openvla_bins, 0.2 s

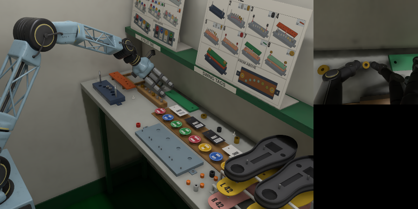R 5 -120 1688, 59 51 62, 44 43 -79, 28, tips 0 -27 176, 30 125 157, 0 24 178, -30 123 159. Base. Camera 783, -1 -86 -51

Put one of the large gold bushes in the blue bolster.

128 128 128 128 128 128 31 128 133 128 128 128 128 128 124 128 128 128 128 128 128 128
